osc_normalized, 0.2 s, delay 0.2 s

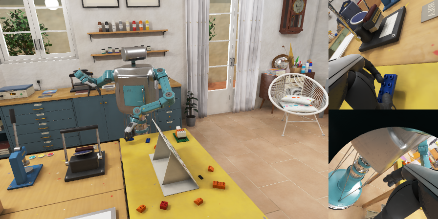R 102 -399 290, 1 0 -100, 0 100 0, 96, tips 15 -12 123, 21 106 124, 4 106 125. L 517 47 36, 0 0 -100, -92 38 0, 15, tips 17 -26 107, 17 -67 108, 6 -45 64. Base. Camera 1879 526 756, -94 -14 -33, -13 99 -5

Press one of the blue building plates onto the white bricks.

[0.000, 0.000, 0.000, 0.000, 0.000, 0.000, -1.00, 0.000, 0.000, 0.000, 0.000, 0.000, 0.000, 0.000, 0.000, 0.000, -0.048, 0.193, 0.023, -0.012, 0.004, -0.205, 0.99, -0.005, -0.018, -0.005, 0.000, 0.014, -0.009, 0.000, 0.000, 0.000, 0.000, 0.000, 0.000]
